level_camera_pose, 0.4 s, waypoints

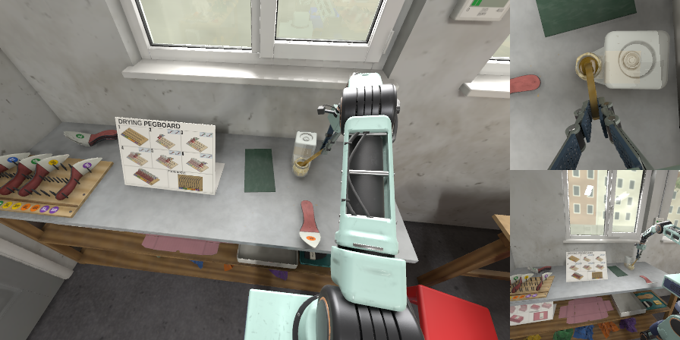R 298 609 654, -15 99 -1, -5 1 100, 13. Base. Head 6 49. Camera 762, 0 75 66, 100 0 0
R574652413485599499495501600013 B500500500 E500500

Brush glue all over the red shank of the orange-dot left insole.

R571648413498600500495500600009 E499500
